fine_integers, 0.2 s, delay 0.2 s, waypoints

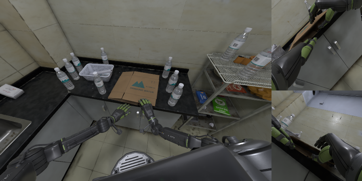R 482 -149 816, 90 19 -38, 38 7 92, 32, tips 15 23 124, 21 70 126, 4 70 125, -13 71 122, -27 72 109. L 440 2 731, 21 -22 -95, -68 67 -30, 28, tips 56 -104 75, 27 -143 97, 5 -150 106, -18 -145 97, -40 -123 86. Base. Head -13 49. Camera 99 -19 1433, 64 -15 -75, -23 -97 0
48167,-14868,81577,13679,16670,11267,3172,1492,2332,12431,2079,6991,12578,413,7017,12487,-1266,7074,12171,-2743,7248,10931,44050,247,73092,-11579,27665,-4320,2810,5566,-10372,7478,2679,-14321,9677,465,-15044,10555,-1770,-14511,9749,-3955,-12280,8552,0,0,0,-2336,8473

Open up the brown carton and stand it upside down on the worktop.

48120,-14891,81559,13673,16665,11262,2365,1452,2888,12428,2079,6291,12478,413,6617,12487,-1266,6574,12171,-2743,6748,10931,43969,269,73173,-11672,27661,-4281,2938,5564,-10379,7472,2686,-14320,9656,414,-15231,10315,-1777,-14444,9724,-3970,-12276,8574,21,-18,2,-2402,8482
